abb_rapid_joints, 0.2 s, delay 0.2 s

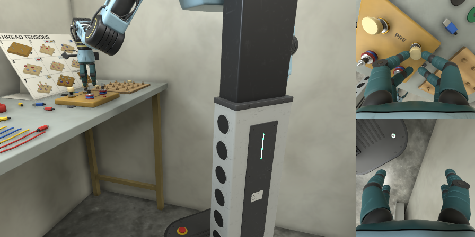R joints -12 6 -14 26 -48 -2 88, 134 -260 528, 22 -1 -98, 88 -42 20, 112, tips 19 -66 131, 19 66 131, -19 66 131, -19 -66 131. L joints 6 30 6 93 30 -102 166, 424 412 905, 0 0 -100, 99 -17 0, 20, tips 18 18 130, 19 -18 130, -19 -13 128, -19 13 128. Torso joints 829. Base. Camera -653 503 1076, 86 -40 -31, -42 -91 -1
T_ROB_R: MoveAbsJ [-11.9,5.6,-14.0,26.3,-47.7,-2.0,87.7], vmax, fine, tool0;
T_ROB_R: g_MoveTo 111.7;
T_ROB_R: Set_thumb [18.6,-65.9,131.1];
T_ROB_R: Set_index [18.6,65.7,131.2];
T_ROB_R: Set_middle [-18.6,65.7,131.2];
T_ROB_R: Set_ring [-18.6,-65.8,131.2];
T_ROB_L: MoveAbsJ [5.9,30.4,6.4,93.4,30.1,-102.1,166.4], vmax, fine, tool0;
T_ROB_L: g_MoveTo 20.3;
T_ROB_L: Set_thumb [18.4,18.3,129.6];
T_ROB_L: Set_index [18.6,-18.2,130.2];
T_ROB_L: Set_middle [-18.6,-12.9,128.3];
T_ROB_L: Set_ring [-18.6,13.1,128.2];
Set_torso [828.8];
Set_base [0.0,0.0,0.0];

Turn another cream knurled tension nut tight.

T_ROB_R: MoveAbsJ [-11.9,5.6,-13.9,26.4,-47.7,-2.0,87.7], vmax, fine, tool0;
T_ROB_R: Set_thumb [18.6,-65.8,131.2];
T_ROB_R: Set_ring [-18.6,-65.7,131.2];
T_ROB_L: MoveAbsJ [3.5,36.2,3.3,94.8,36.3,-99.5,143.7], vmax, fine, tool0;
T_ROB_L: g_MoveTo 3.6;
T_ROB_L: Set_thumb [18.4,-1.1,121.3];
T_ROB_L: Set_index [18.6,13.1,115.1];
T_ROB_L: Set_middle [-18.6,13.8,115.0];
T_ROB_L: Set_ring [-18.6,-13.1,114.8];
